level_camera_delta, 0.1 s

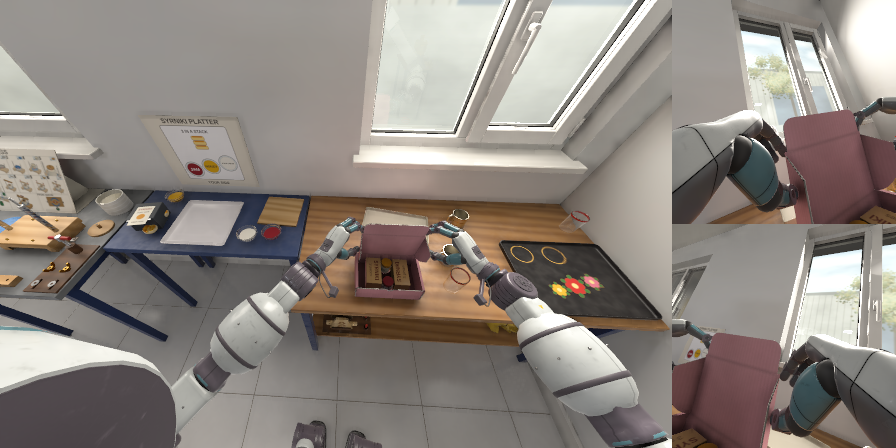R 323 614 461, -57 58 58, -11 -76 64, 50, tips 21 23 153, 30 93 154, 6 93 155. L 74 613 474, 64 58 51, -18 76 -63, 49, tips 22 -24 153, 30 -93 155, 6 -93 155. Base. Head 11 48. Camera 803, 0 75 66, 100 0 0

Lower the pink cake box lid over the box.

R485505497500486501499t503500500i500500500m500500500 L514504497499513499501t504501500i500500500m500501500 B500500500
